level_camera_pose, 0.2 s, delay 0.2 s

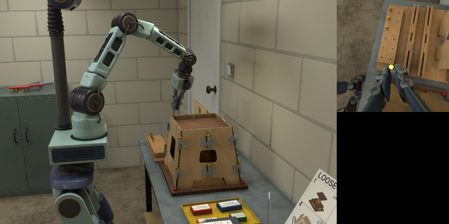R 29 445 1853, -22 92 32, 81 -1 58, 11. Base. Camera 742, 0 25 97, 100 2 0
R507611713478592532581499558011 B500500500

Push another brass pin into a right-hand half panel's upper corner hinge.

R525595693479594529576497565000
